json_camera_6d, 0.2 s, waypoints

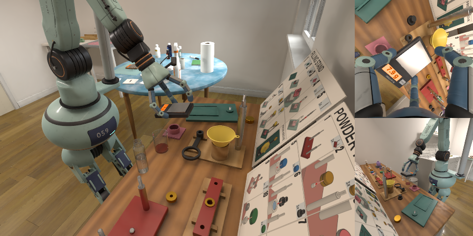R -6 -43 646, 57 78 28, 9 27 -96, 88, tips 0 -49 147, 49 28 147, -43 27 147. Base. Camera 463, -6 -85 -53
{"arm": {"position": [-0.006, -0.043, 0.646], "rotation": [0.819, -0.568, -0.082, 0.092, 0.272, -0.958], "gripper": 0.088, "thumb": [0.000, -0.049, 0.147], "index": [0.049, 0.028, 0.147], "middle": [-0.043, 0.027, 0.147]}, "base": [0.000, 0.000, 0.000]}

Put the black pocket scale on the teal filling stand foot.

{"arm": {"position": [0.003, -0.064, 0.692], "rotation": [0.803, -0.595, -0.034, 0.161, 0.271, -0.949], "gripper": 0.073, "thumb": [0.000, -0.039, 0.145], "index": [0.048, 0.028, 0.147], "middle": [-0.033, 0.015, 0.146]}, "base": [0.000, 0.000, 0.000]}
